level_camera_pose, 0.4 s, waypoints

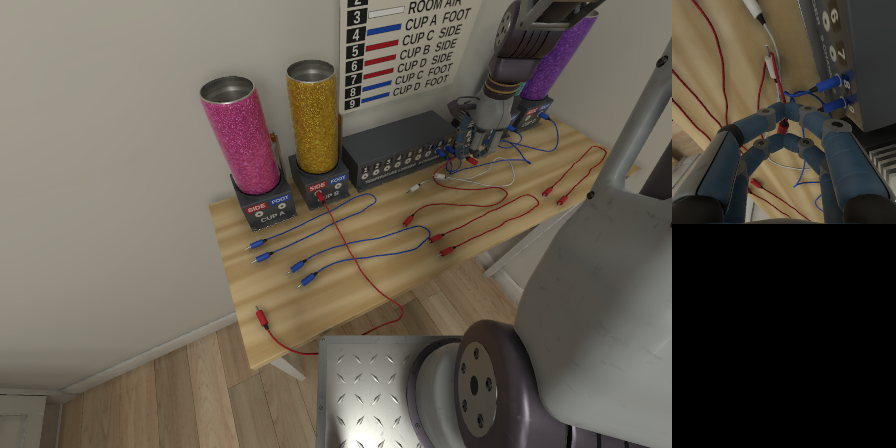R 326 405 501, 5 100 2, -8 -2 100, 0, tips 19 -4 147, 18 6 147, -18 4 144, -18 -6 144. Base. Head 0 55. Camera 493, 0 82 58, 100 0 0
R581601375505600502492498600000t500500500i500500500m500500500r500500500 B500500500 E500500

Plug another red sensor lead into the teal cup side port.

R601603383506600503424503565000t500522487i500468480m500477486r500523486
